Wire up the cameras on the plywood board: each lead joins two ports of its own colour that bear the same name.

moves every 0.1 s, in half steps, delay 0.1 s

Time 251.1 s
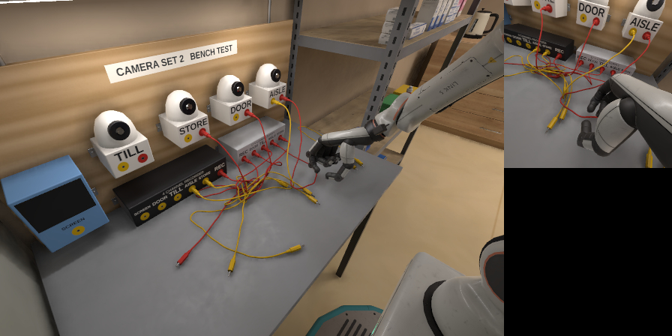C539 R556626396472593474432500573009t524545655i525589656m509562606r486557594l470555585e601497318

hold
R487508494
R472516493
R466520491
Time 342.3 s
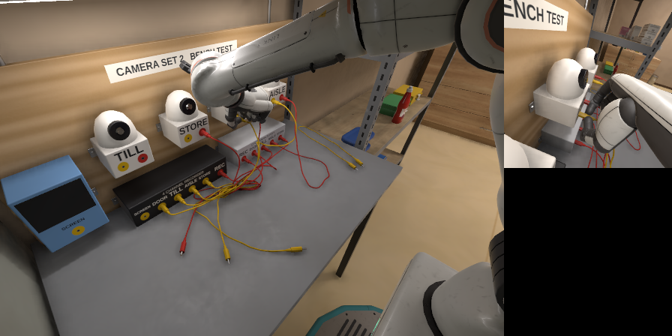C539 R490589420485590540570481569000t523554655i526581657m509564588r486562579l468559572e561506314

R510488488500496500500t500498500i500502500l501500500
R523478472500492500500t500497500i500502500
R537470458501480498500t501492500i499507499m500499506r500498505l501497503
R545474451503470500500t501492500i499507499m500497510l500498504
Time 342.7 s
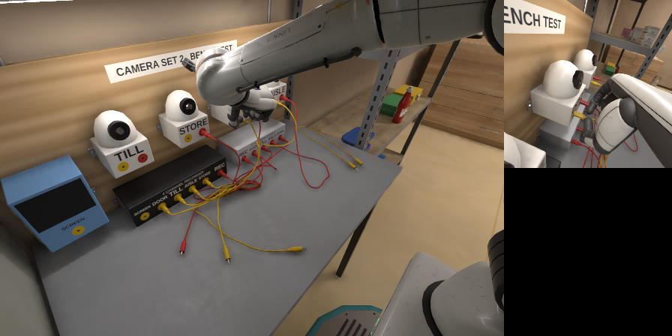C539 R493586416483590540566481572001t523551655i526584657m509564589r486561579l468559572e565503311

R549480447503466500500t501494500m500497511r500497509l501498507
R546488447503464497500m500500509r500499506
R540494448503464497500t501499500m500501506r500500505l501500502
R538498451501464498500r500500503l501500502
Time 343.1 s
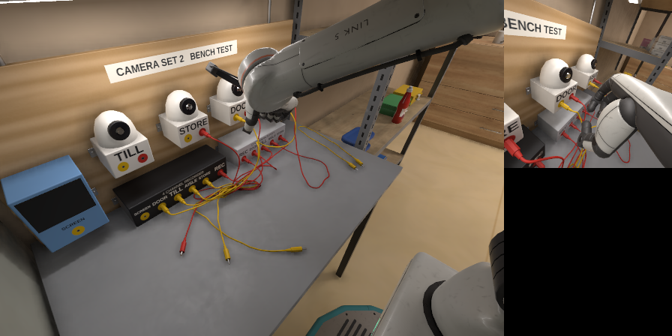C539 R501583406475589537548478585010t524544655i525590657m509561601r486558588l469556579e584494299

R534498453503464500500m499500502r500500503l501500502
R529498452504464498500r500500503l500500502
R523500449504464498500r500499502l500500503
R519502451504462498500
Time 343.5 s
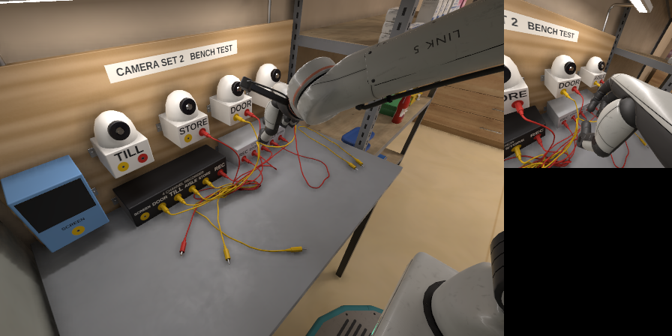C539 R508583393466589531518474595011t524543655i525590657m509561605r486558592l469556582e601492288

R512502453504462498500r500499501
R508504455504464498500l501499501
R504506454503464497500
R500508456504464495500
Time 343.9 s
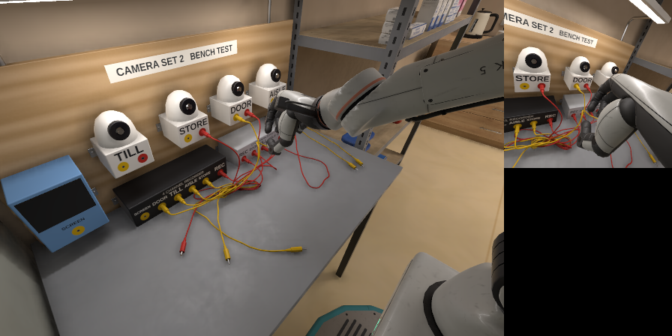C539 R510584382460589524490470595011t524543655i525590657m508561605r486557594l470556585e614493278

R493508458504464495500
R490512458502464494500
R486514463502464494500
R484518466501464493500
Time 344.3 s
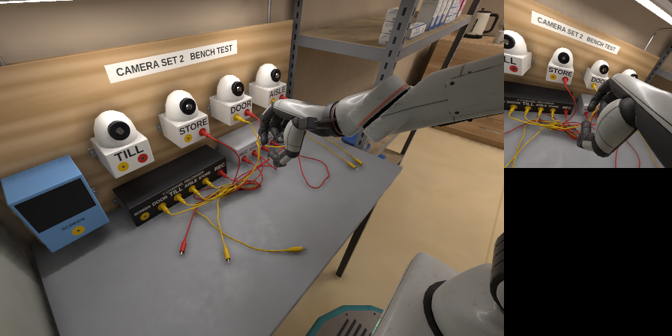C539 R508586372459590516463468587011t524543655i525590657m508561605r486557594l470555585e618495273

R481520469499464492500
R480522471496464492500
R479524472496464492500
R476524475495464491500
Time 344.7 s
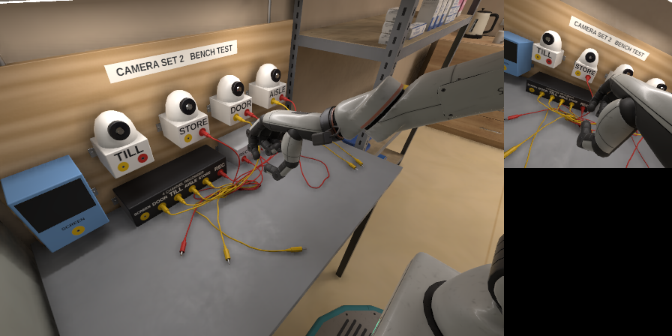C539 R504591364463593505439471574011t524543655i525590657m508561605r486557594l470555585e615494274

R477526478495464491500
R475526480494464492500
R474526481494464492500
R474528484492464491500
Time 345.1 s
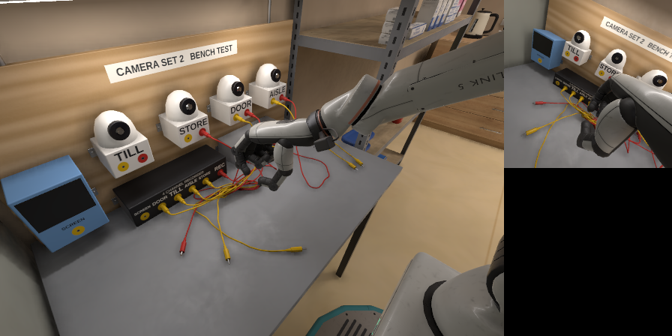C539 R499598358471595493419479555011t524543655i525590657m508561605r486557594l470555585e607492281

R473530486491464492500
R473530486489466494500
R473530486489466494500
R473532486489466494500
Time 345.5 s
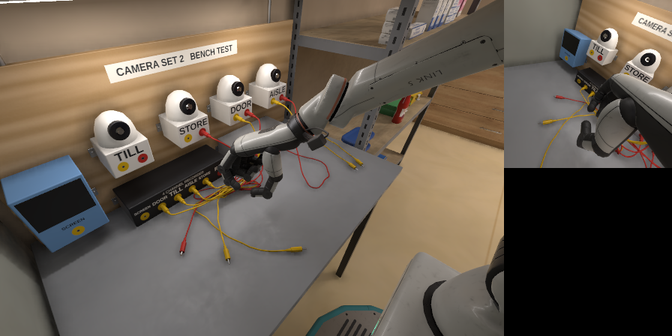C539 R494604353481596480406488531011t524543655i525590657m508561605r486557594l470555585e597492293

R473534486489466494500
R473534486489466494500
R471538484489464494500
R473540483488464495500
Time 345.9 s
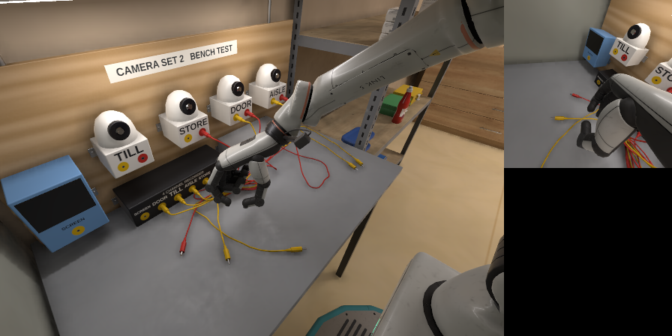C539 R489612349493595469400495505011t524543655i525590657m508561605r486557594l470555585e585495307

R473542483488466495500
R473546483488468495500
R475554480488468493500
R478556479488472493500
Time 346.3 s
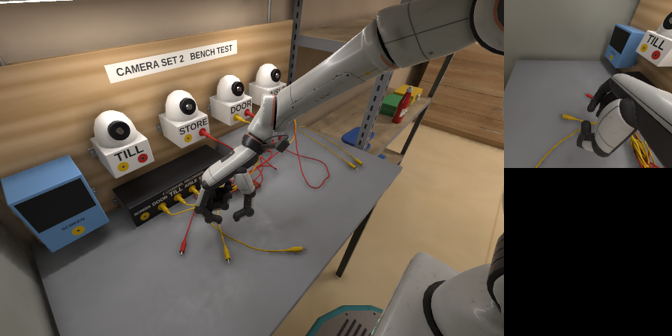C539 R483622345507592461402499479011t524543655i525590657m508561605r486557594l470555585e570504320

R489536486493484496500
R498512496
R503496500
hold
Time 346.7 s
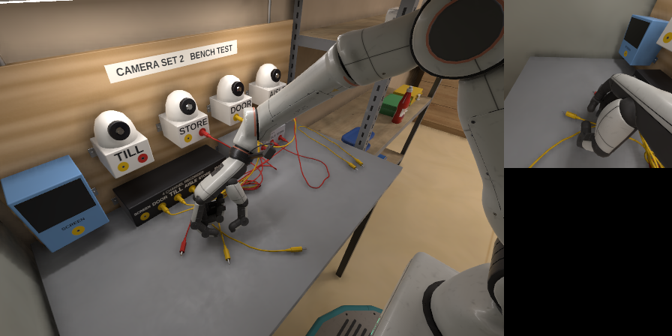C539 R481629342514590459405501469011t524543655i525590657m508561605r486557594l470555585e561511327

hold
hold
R504506480
R506516461
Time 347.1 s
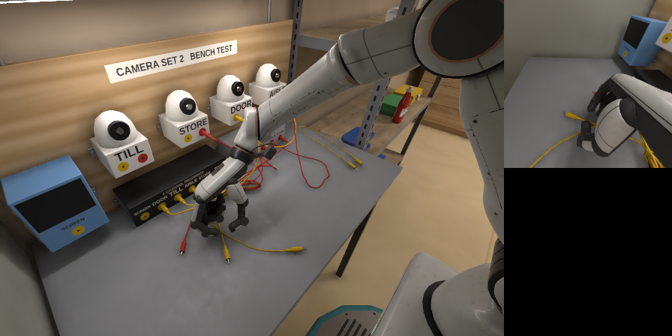C539 R481629342514590458405500469011t524543655i525590657m508561605r486557594l470555585e562511326

R508520455
R507518459
R505518475
R504520493
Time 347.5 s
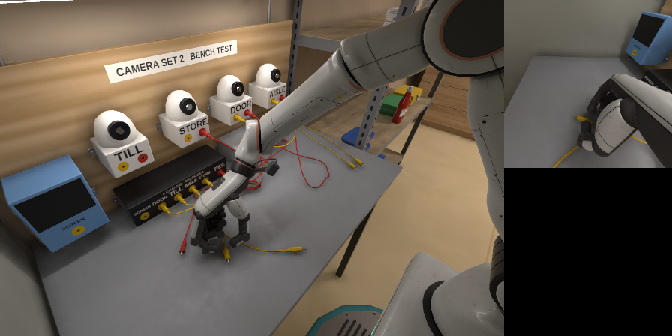C539 R482633333514590459405501469011t524543655i525590657m508561605r486557594l470555585e561510323

R503520500
R503516500
hold
R503502500
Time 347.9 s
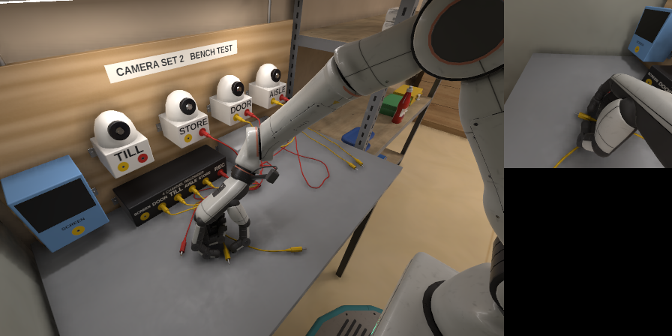C539 R482637333514590458405500469011t525544654i525590656m508561605r486557594l470555585e560511324

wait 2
Rt499504500i500496500
hold
Ri500496500
Rt499503500i500496500
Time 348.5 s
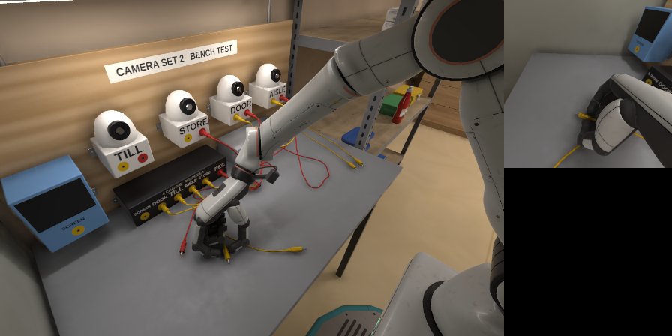C539 R482637333514590459405500469007t525546654i525587656m508561605r486557594l470555585e560511324

Ri501496501
Ri501496501
Rt500503500i500495500
Ri500495500
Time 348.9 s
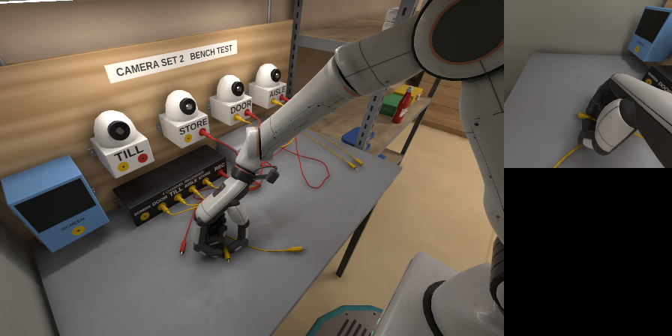C539 R482637333514590459405500469002t524549654i526583657m508561605r486557594l470555585e560511324

Rt500503500i500495500
Rt500499500i500499500
Rt501508496i502492495m500501498r500500498l500501498
Rt502518491i503483490m500500496r500500496l501500496
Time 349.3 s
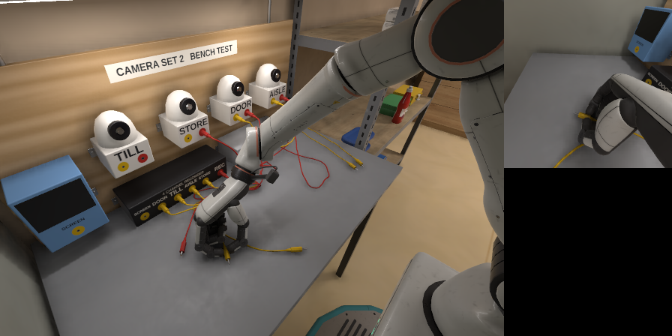C539 R482637333514590459405500469000t525550654i526580657m508561605r486557594l470555585e560511324

Rt503525487i505477485m501500495r500500496l501501496
Ri505479487m500500495r500500496l501501496
R501500498t503525487i505477486m500500496r500500496l501501496
Rm500500496r500501496
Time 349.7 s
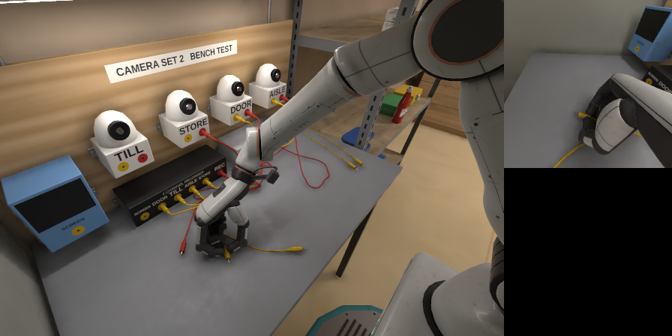C539 R482637333514590459405500469000t525552653i526578655m509562599r486557589l470556580e560511324

Rm500500496r500501496l500501497
Rm500500496r500501496l500501497
Rm500500496r500501496l500501497
R501494498
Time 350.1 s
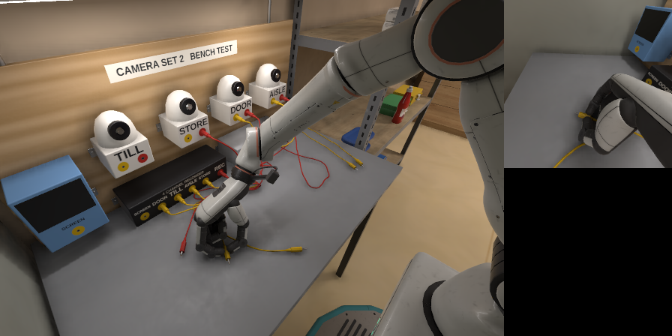C539 R482637333514590459405500469000t525552654i526578656m509562593r486558583l470558575e560511324

R503484497500500503500m500501497r499502498l500501498
R504468495505506504500t503523487i505479486m500502498r499502498
R508454494509518505500t502519490i504482489m500501497r499501497l500501498
R509446492512526505500t502515493i503486492m500501497r500501497l500501498
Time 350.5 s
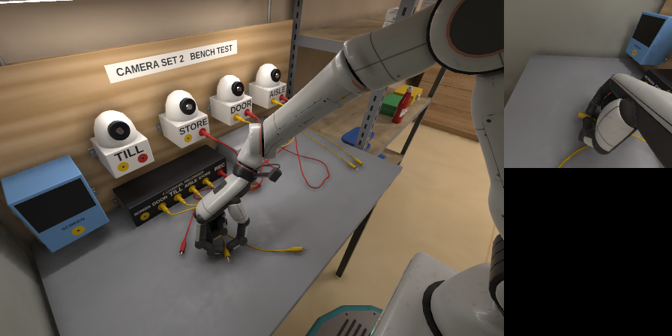C539 R482633332511591460404499473000t525552654i526578656m509563589r486560580l469559573e562509322

R509448492513532503500m500501498r500502498
R509450492512534505500t502517491i503484490m500501500
R511452493513534506500t502520489i503481488r499501500l500500501
R510454498512536507500t503523487i501479486m500500501r499501501
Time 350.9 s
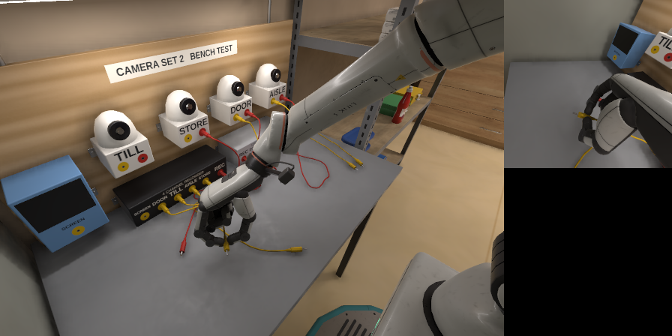C539 R483622331498595467400497497000t525552654i532578656m509564587r486561578l469560571e576498309

R509456502511536506500t505525485i500478485m500500501
R508458506509536508500i503477485
R505460507509536508500
R505462509506536508500l501499500
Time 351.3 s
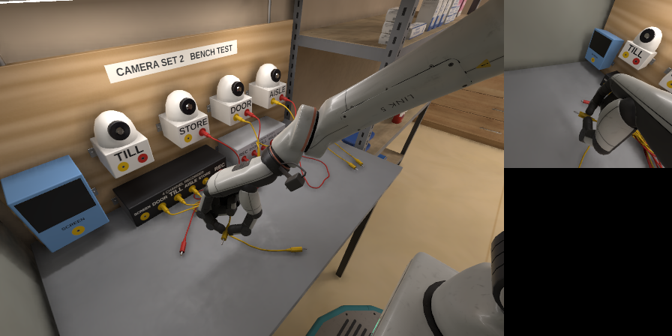C539 R484613332485596477404491525000t524553654i526578656m509564588r485562579l468560572e590493296

R503464513506536508500
R503466515506536508500
R500466516505536509500
R500468518502536510500
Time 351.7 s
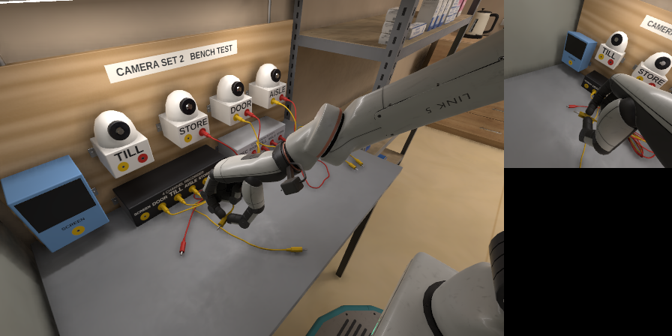C539 R484605336474596486415484550000t524553654i526578656m509564588r485562579l468559572e602492288

R499470520501536508500
R498472522501536508500
R497472523501536508500
R497472523499536507500
